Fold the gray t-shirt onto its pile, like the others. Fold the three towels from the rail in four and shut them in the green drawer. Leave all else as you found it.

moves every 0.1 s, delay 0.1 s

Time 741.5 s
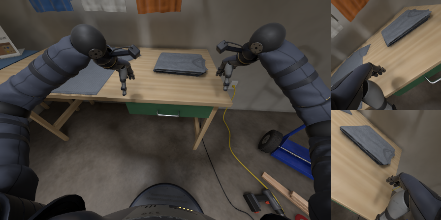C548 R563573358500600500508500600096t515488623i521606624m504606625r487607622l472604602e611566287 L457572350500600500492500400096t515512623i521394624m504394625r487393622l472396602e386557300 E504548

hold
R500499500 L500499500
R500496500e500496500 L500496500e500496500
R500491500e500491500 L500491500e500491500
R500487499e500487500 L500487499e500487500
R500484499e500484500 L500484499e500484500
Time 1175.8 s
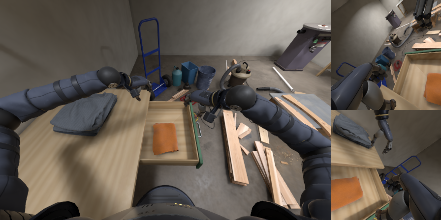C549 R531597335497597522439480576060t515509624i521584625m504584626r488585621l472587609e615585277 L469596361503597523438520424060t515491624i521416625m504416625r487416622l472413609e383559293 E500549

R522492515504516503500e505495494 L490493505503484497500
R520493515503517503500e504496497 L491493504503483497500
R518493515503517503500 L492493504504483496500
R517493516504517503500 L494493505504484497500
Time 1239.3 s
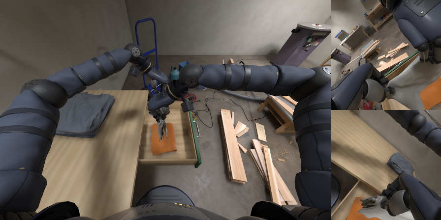C549 R490596319500600500400500502004t510530625i521548625m501551627r488549622l473549609e592543306 L491596359499600500400499502001t523464625i520445627m502452625r487453622l473451610e409554311 E500549

R495516499 L495515500e497505499
R495515500 L495516500e496506498
R494516500 L494517500e495508497
R494516500 L494516500e495508497
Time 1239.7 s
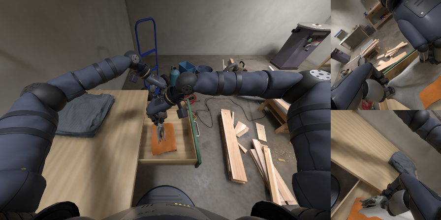C549 R488602319500600500400500502004t510530625i521548625m501551627r488549622l473549609e590546307 L489602359499600500400499502001t523464625i520445627m502452625r487453622l473451610e407557310 E500549

R494516500 L494516500e496509497
R493516499 L494516500500501500500e496507497
R493516499 L494516500
R493516500 L493517500
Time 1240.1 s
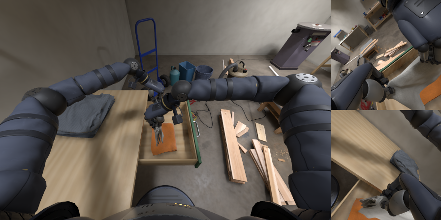C549 R485610319500600500400500502004t510530625i521548625m501551627r488549622l473549609e587550309 L486609359500600500400500503001t524464625i520445627m502452625r487453622l473451610e406560309 E500549

R491516500500501501500 L491516500
R489516500500501502500 L489516500500500501500
R486516500 L486516500500500502500
R484515500501500502500e485508505 L484515501500500502500
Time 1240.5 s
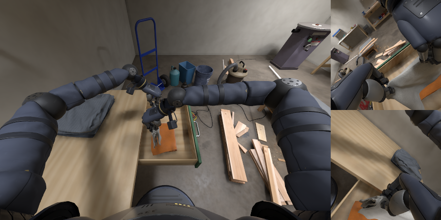C549 R481617319499600499400499503004t509530625i521548625m501551627r488549622l473549609e584554310 L482617359499600500400499503001t524464625i520445627m502452625r487453622l473451610e404564307 E500549

R483515500501500502500e487509504 L483515501500500502500
R482515500500500502500e486510504 L483515500500500502500
R484515500500501503500m504486493e488510503 L484515500500500502500
R487514500 L486514500501500502500
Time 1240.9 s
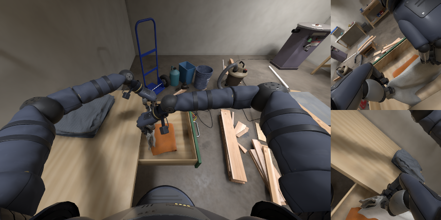C549 R473624319496600500400496503004t509531625i521548625m501551627r488549622l473549609e577559312 L474624360496600500400496503001t524464625i520445627m502452625r487453622l473451610e401566305 E500549

R492513500501500502500 L492513500501500503500
R498513499500500503500 L497513500500500503500
R506512499500500504500 L506512500500500503500
R514512500500500503500 L514511500500500504500
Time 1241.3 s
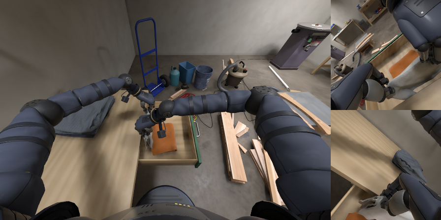C549 R470630319492600500400492503004t509531625i521548625m501552628r488549622l473549609e575563313 L471630360492600500400492503001t523465625i520445627m502452625r487453622l473451610e400569304 E500549

R519511500500501503500 L520511499500500504500
R521511499500501504500 L521511499500500504500
R520511499500500504500 L519511499500500503500
R517512499500500503500 L517512500501500503500
